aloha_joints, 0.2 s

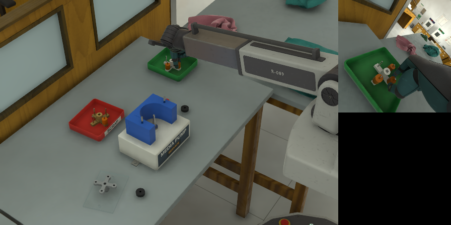R joints 11 75 226 -37 -63 77, 763 -232 36, 0 0 -100, 27 -96 0, 2, tips 16 32 122, 16 64 123, 7 33 70, -8 29 65, -17 31 57. Torso joints 697. Base. Camera -203 1195 1337, 43 -60 -67, -82 -57 -2
[0.191, 1.312, 0.226, -0.650, -1.093, 1.352, 0.02, 0.016, 0.032, 0.122, 0.016, 0.064, 0.123, 0.007, 0.033, 0.070, -0.008, 0.029, 0.065, -0.017, 0.031, 0.057, 0.697, 0.000, 0.000, 0.000]

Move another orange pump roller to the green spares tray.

[0.191, 1.312, 0.226, -0.650, -1.094, 1.351, 0.03, 0.016, 0.031, 0.122, 0.016, 0.065, 0.122, 0.007, 0.033, 0.070, -0.008, 0.029, 0.064, -0.017, 0.031, 0.057, 0.697, 0.000, 0.000, 0.000]
